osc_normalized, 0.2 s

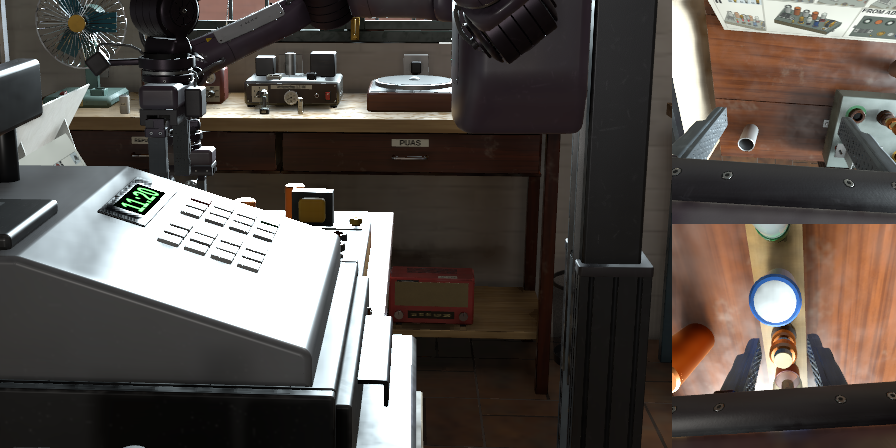R 624 -284 56, -1 0 -100, 100 0 -1, 45. L 508 349 264, 0 0 -100, -2 -100 0, 110. Base. Camera 205 1701 561, 7 -96 -26, -100 -7 0

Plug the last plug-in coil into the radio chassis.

[-0.002, -0.003, -0.059, 0.000, 0.000, 0.000, 0.19, 0.000, 0.000, 0.000, 0.000, 0.000, 0.000, -1.00, 0.000, 0.000, 0.000]
